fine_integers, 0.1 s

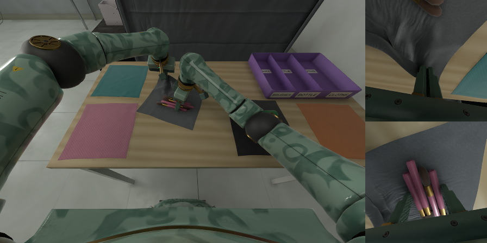R 573 12 17, 7 20 -98, -93 37 2, 57. L 720 89 57, 34 0 -94, 9 100 3, 3. Base. Head 0 57. Camera 187 0 463, 54 0 -84, 0 -100 0
57276,1156,1714,-16556,24589,1983,5698,71954,8876,5659,1348,27869,258,265,0,0,0,-20,9989

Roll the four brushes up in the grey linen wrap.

57253,1174,1759,-16559,24569,1963,5543,71959,8882,5653,1353,27868,259,326,-1,1,-3,-49,9983
